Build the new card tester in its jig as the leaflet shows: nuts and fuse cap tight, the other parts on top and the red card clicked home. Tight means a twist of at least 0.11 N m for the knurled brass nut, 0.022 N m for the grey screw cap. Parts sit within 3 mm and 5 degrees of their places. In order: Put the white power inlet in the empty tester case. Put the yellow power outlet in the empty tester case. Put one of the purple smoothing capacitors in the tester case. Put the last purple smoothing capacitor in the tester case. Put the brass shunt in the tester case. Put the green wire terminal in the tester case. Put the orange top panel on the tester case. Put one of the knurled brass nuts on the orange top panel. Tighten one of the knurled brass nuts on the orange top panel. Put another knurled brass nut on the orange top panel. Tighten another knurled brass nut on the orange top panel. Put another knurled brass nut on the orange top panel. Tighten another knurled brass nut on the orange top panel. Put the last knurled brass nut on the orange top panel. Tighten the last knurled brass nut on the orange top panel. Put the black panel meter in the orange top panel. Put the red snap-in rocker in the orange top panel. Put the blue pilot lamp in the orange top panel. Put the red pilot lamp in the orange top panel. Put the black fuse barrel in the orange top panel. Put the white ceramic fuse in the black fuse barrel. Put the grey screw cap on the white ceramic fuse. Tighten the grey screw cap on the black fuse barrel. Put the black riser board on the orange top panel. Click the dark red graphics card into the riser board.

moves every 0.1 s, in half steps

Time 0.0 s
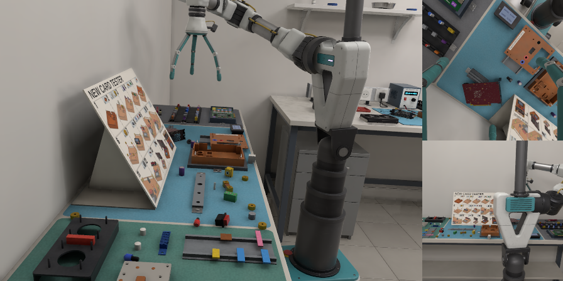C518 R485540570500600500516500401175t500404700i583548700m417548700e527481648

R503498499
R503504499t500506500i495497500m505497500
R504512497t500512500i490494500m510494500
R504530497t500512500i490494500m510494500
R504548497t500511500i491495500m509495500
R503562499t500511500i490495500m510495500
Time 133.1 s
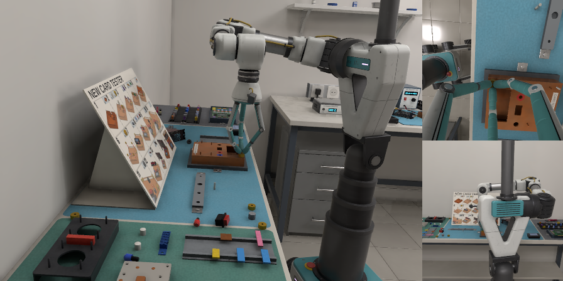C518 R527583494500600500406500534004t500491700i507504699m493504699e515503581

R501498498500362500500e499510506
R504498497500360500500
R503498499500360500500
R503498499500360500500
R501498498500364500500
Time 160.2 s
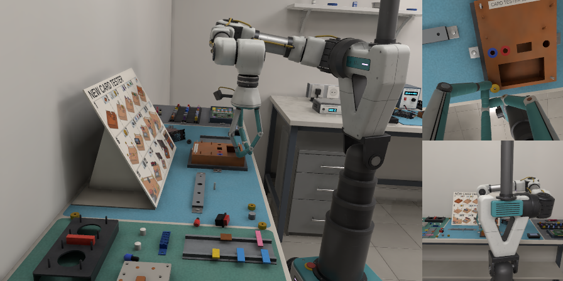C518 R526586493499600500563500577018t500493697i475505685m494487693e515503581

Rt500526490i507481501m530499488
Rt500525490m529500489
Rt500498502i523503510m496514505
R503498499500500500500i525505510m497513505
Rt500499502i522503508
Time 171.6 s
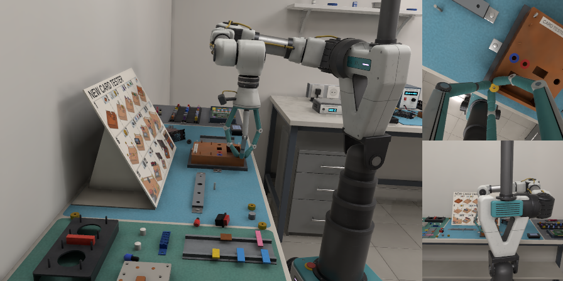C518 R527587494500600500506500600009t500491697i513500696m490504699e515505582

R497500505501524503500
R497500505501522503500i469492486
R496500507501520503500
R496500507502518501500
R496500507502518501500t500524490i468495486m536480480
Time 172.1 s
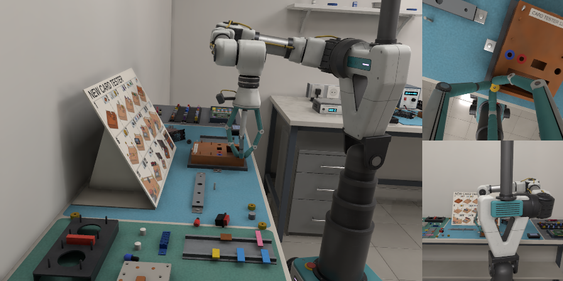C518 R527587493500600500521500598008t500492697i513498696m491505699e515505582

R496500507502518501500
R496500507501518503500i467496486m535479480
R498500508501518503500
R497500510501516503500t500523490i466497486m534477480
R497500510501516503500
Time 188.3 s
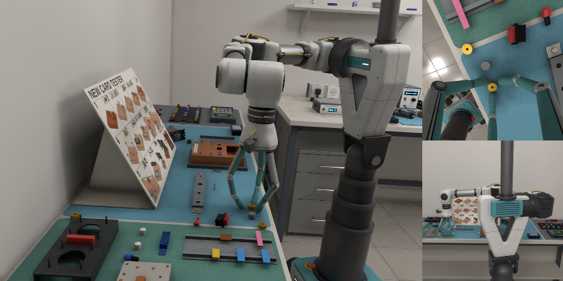C518 R529595432500600500437500578025t500481699i517509700m483509700e528515520

hold
Rt500502501i497499500m503498500
Rt500504500i495498500m505497500
Rt500505500i495497500
Rt500503499i497498499m504498499
Rt500507498i492495497m508496497
Rt500508497i491495496m509495496
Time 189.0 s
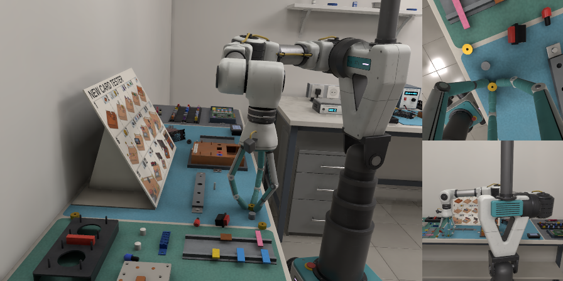C518 R529595432500600500437500578014t500486699i512507699m488506699e528515520

R502498501t500507498
R502494501
R502490501
R502482501
R503476499
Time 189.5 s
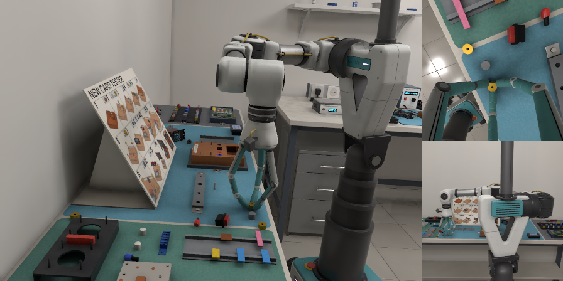C518 R529594432500600500437500578013t500487699i511506699m489506699e528514521

R503476499
R502480501
hold
R502494501
hold
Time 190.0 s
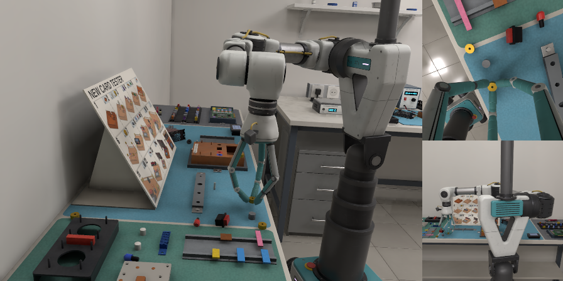C518 R529591432500600500437500578013t500487699i511506699m489506699e528512521

hold
hold
R502490501m506494497
R502480501
R502462501
R500448504
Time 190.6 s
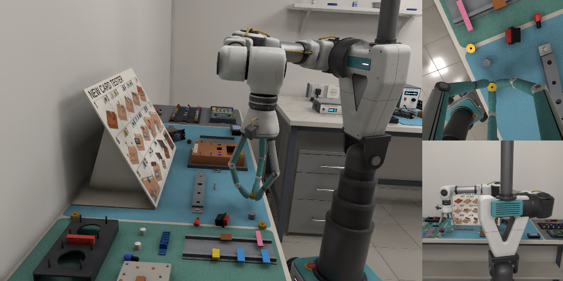C518 R529588432500600500437500578013t500487699i511507699m489506699e528511521

R495438518500498500500i494495498m508496498
R489436535500496500500
R477446560500494500500
R468458583500492500500
R462476604500490500500
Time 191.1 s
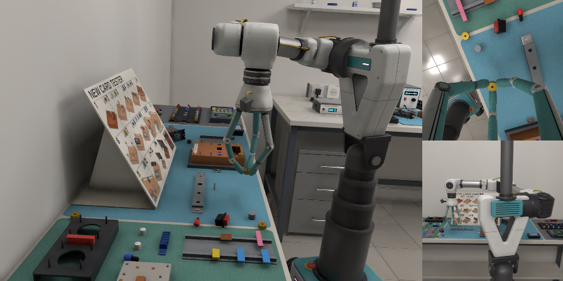C518 R525576443499600500434500575013t500487699i511506699m490506699e523504530

R455486616500490500500m506494497e459488614
R455494621501490498500
R454498623501490498500
R454500623501488498500
R451500624500488500500
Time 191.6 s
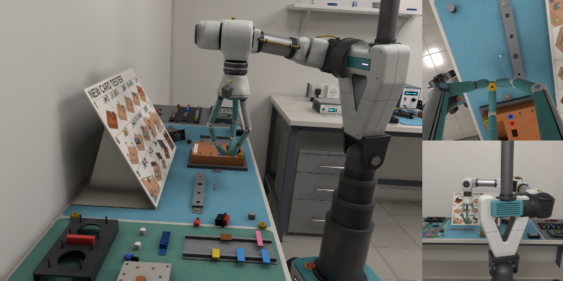C518 R516575466500600499429500570013t500487699i511506699m489506699e516503556

R452498622500488500500
R454498623500488500500
R455498621501488498500
R455498621503488499500
R453498620502490501500
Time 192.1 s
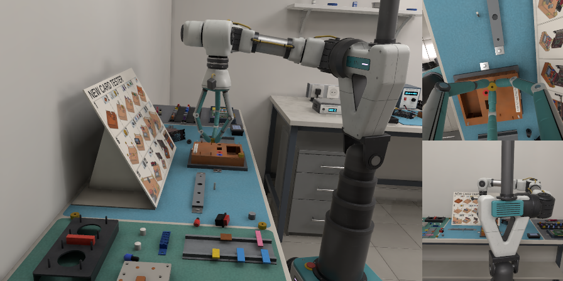C518 R505575493500600498423501564013t500487699i511506699m489506699e515505582

R453498620500490500500e521504610
R454498618500490500500
R458502611500488500500
R465516592502490501500
R471532573502492501500
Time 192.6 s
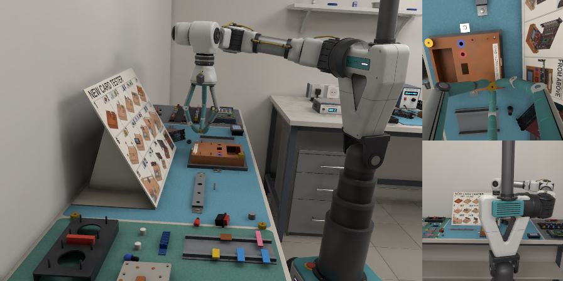C518 R495576518500600498418501557013t500487699i511506699m489506699e520506604

R482538547
R491534527
R497522510
hold
hold
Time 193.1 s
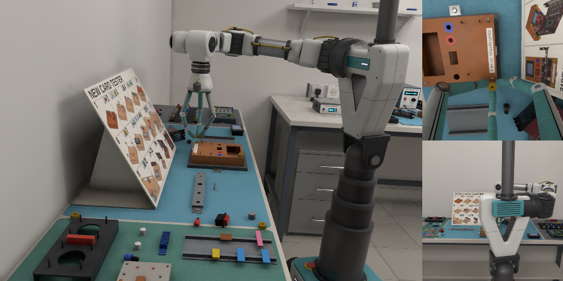C518 R492583524500600499417501556013t500487699i511506699m489506699e522510609

R504498497
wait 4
R502496496
hold
hold
R504498497
hold
hold
R502498496
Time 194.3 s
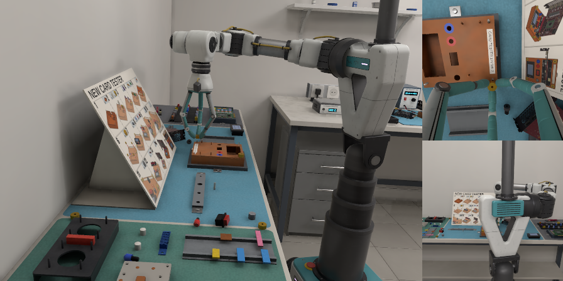C518 R493583524500600499417501556013t500487699i511506699m489506699e522510609

R501498494
R501500489
R502502488498500499500
R502502488
hold
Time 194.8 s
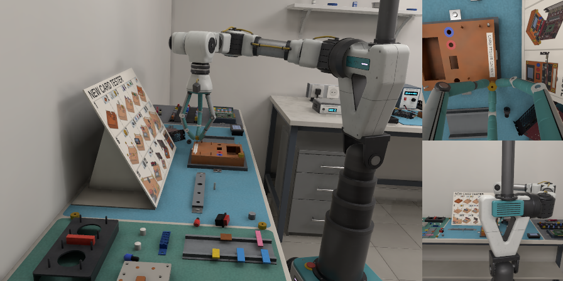C518 R492583522500600498417502556013t500487699i511506699m489506699e521510608

R501502494
R502502496
R501502498
R501500498
R501500498
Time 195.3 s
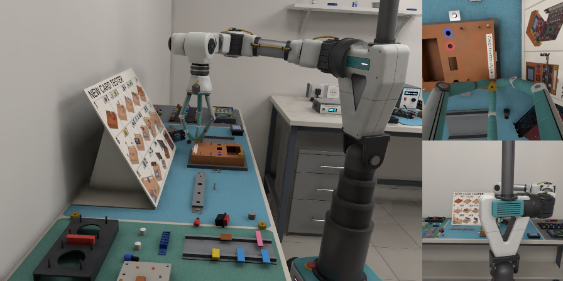C518 R492584522500600498417502556013t500487699i511506699m489506699e521510607

R504500497
hold
R505500498
R504500500
hold
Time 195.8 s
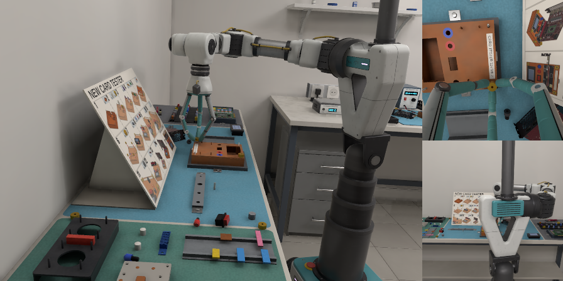C518 R492584522500600498417502556013t500487699i511506699m489506699e521511607

R502498501
hold
hold
R502500496
hold
R504502497
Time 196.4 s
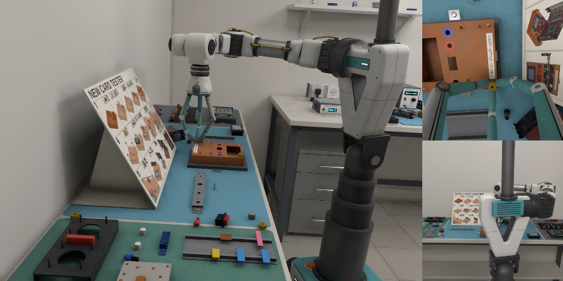C518 R492585522500600498417502556013t500487699i511506699m489506699e521511607

R503504499
R503504499t500507498i494495498m507496498
hold
hold
hold
R503500499500534500500
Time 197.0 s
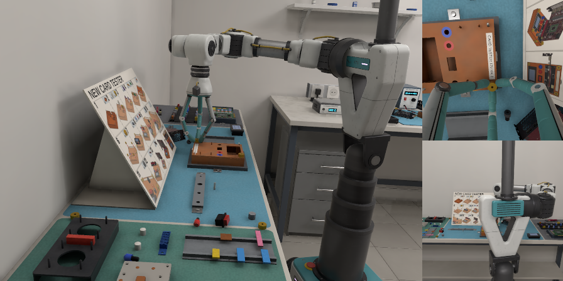C518 R492585522500600498417502556013t500487699i511506699m489506699e521511607

R503500499500570500500e501498503
R501500498501596498500
R501498498501604498500
R501500498501606498500m506494498
R503500499501600498500e503494504
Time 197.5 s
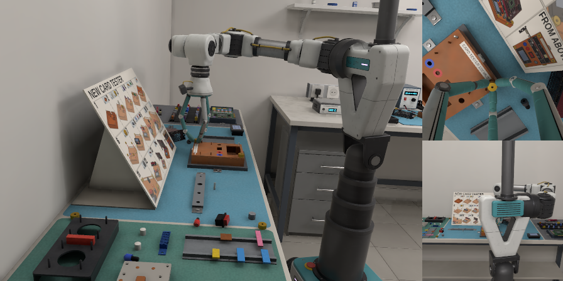C518 R492585522500600498465502594013t500487699i512505699m490507699e521511607

R503500499500572500500
R501498498500538500500
Ri493497498m505493497
hold
hold
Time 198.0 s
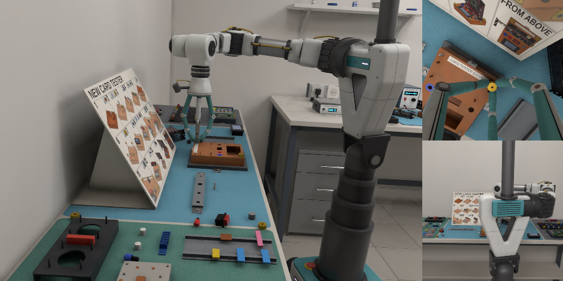C518 R492585522500600498496502600013t500487699i511506699m489506699e521509607

Rt500505498i495497498m505495498
Rt500502499i499499499m502499499
Rt500499500i501500500m500501500
Rt500499500i501501500m499501500
Rt500498500i502501500m498501500
Rt500497500i503501500m498501500
Rt500498500
Ri502501500m498501500
